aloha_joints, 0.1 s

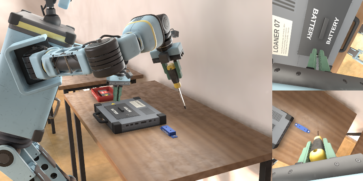R joints 127 56 -88 106 -90 82 -4, 541 -270 282, 33 13 -93, 78 -60 19, 33. L joints 89 40 -76 122 -97 94 4, 365 134 85, -16 -9 -98, -95 -25 17, 8. Torso joints 432. Base. Camera 172 -1446 584, 18 94 -28, 98 -20 -5
[1.555, 0.706, -1.331, 2.129, -1.701, 1.644, 0.067, 0.07, 2.214, 0.983, -1.531, 1.854, -1.563, 1.438, -0.061, 0.30, 0.432, 0.000, 0.000, 0.000]

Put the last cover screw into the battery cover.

[1.448, 0.807, -1.216, 2.076, -1.550, 1.461, -0.093, 0.05, 2.214, 0.983, -1.530, 1.855, -1.563, 1.438, -0.061, 0.00, 0.432, 0.000, 0.000, 0.000]
